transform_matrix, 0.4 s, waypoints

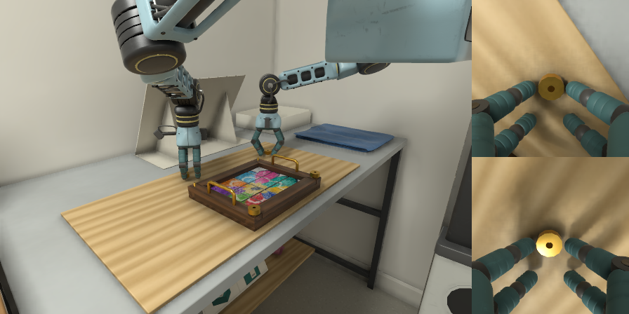R 472 -238 27, 0 0 -100, -84 -54 0, 27, tips 19 -22 131, 19 21 131, -19 21 130, -19 -21 130. L 521 52 28, 0 0 -100, 76 -64 0, 27, tips 19 22 131, 19 -21 131, -19 -22 131, -19 21 131. Base. Camera -76 490 332, 65 -68 -34, -72 -69 -1
right matrix: 0.537 -0.844 -0.002 0.472 -0.844 -0.537 0.000 -0.238 -0.001 0.002 -1.000 0.027; gripper: 0.027; thumb: 0.019 -0.022 0.131; index: 0.019 0.021 0.131; middle: -0.019 0.021 0.130; ring: -0.019 -0.021 0.130
left matrix: 0.645 0.764 0.000 0.521 0.764 -0.645 -0.001 0.052 -0.001 0.000 -1.000 0.028; gripper: 0.027; thumb: 0.019 0.022 0.131; index: 0.019 -0.021 0.131; middle: -0.019 -0.022 0.131; ring: -0.019 0.021 0.131
base: 0.000 0.000 0.000

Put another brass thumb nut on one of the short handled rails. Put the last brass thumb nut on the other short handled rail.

right matrix: 0.537 -0.844 0.001 0.473 -0.844 -0.537 0.002 -0.237 -0.001 -0.002 -1.000 0.025; gripper: 0.022; thumb: 0.018 -0.020 0.131; index: 0.019 0.017 0.130; middle: -0.019 0.018 0.130; ring: -0.019 -0.017 0.131
left matrix: 0.645 0.764 0.003 0.522 0.764 -0.645 -0.001 0.051 0.001 0.003 -1.000 0.026; gripper: 0.020; thumb: 0.019 0.019 0.132; index: 0.019 -0.017 0.131; middle: -0.019 -0.017 0.131; ring: -0.019 0.016 0.131
